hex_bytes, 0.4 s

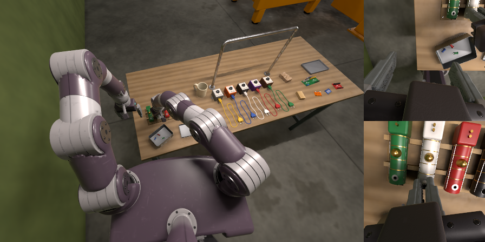R -161 882 526, -14 97 19, 81 0 59, 10. L -281 718 421, 0 100 0, 99 0 12, 94. Camera 957, 0 88 47, 100 0 0

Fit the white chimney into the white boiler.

7ED802858800800800FEE800800800800800800000
